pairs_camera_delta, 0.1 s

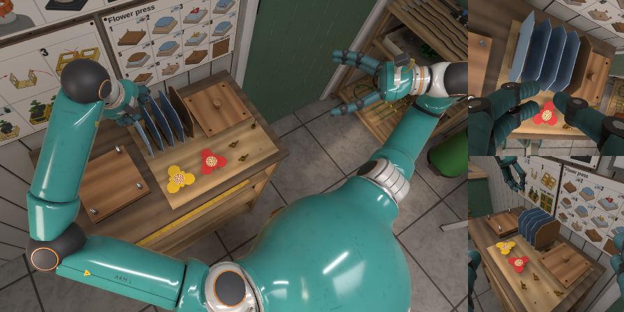R 239 -169 670, -95 -5 29, 14 -94 30, 126, tips 0 -75 146, 12 74 147, -12 74 147. L -234 -114 701, 1 2 100, 68 -73 1, 13, tips 0 16 146, 12 -14 147, -12 -14 147. Base. Camera 892, 10 -43 -89

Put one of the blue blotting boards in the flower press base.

R: position x=+0 y=+2 z=-1 rotation rx=+0.1 ry=+0.0 rz=+0.0 | L: position x=+0 y=+1 z=-1 rotation rx=+0.2 ry=+0.0 rz=+0.0 grip=+1 thumb thumb_x=+0 thumb_y=+0 thumb_z=+0 index index_x=+0 index_y=+0 index_z=+0 middle middle_x=+0 middle_y=+0 middle_z=+0 | base forward=+21 left=-15 turn_left=-1.5
